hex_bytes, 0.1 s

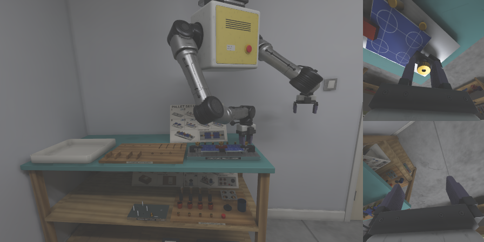R 781 190 1085, -1 100 0, 93 1 -37, 94. L 354 328 935, 0 100 -1, 94 0 34, 37. Base. Camera 1228, -1 20 98, 100 4 0

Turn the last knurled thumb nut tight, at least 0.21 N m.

8008008008008008000007FE7FF7FB802803628FFF800800800
